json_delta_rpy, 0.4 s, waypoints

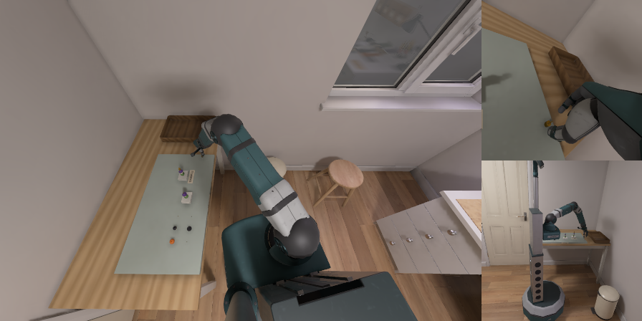R 673 283 71, 0 0 -100, 92 40 0, 19, tips 15 23 125, 16 70 125, 6 43 74. Base. Camera 10 159 892, 55 -11 -83, -20 -98 0

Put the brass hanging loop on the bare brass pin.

{"arm": {"position": {"x": 0.2, "y": 1.0, "z": -6.9}, "rotation": {"roll": 0.0, "pitch": -0.1, "yaw": 0.0}, "grip": 0.17, "thumb": {"thumb_x": 0.0, "thumb_y": 3.0, "thumb_z": -1.0}, "index": {"index_x": -0.1, "index_y": 0.2, "index_z": 0.0}, "middle": {"middle_x": 0.0, "middle_y": 0.0, "middle_z": 0.1}}}
